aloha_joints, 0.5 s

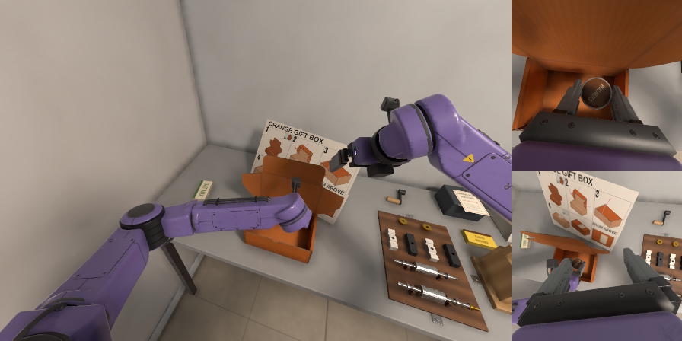R joints 93 43 113 109 37 111 12, 556 -128 365, 56 13 -82, 22 -97 0, 94. L joints 68 22 100 101 7 98 38, 554 -13 129, 58 -10 -81, -17 -98 -1, 53. Torso joints 780. Base. Camera 132 19 684, 73 17 -66, 23 -97 0
[1.190, 0.379, 1.745, 1.771, 0.128, 1.711, 0.663, 0.57, 1.624, 0.759, 1.979, 1.895, 0.642, 1.944, 0.216, 1.00, 0.780, 0.000, 0.000, 0.000]

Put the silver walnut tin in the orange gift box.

[1.022, 0.314, 1.730, 1.557, 0.059, 1.478, 0.721, 0.46, 1.625, 0.758, 1.979, 1.895, 0.642, 1.945, 0.216, 1.00, 0.779, 0.000, 0.000, 0.000]
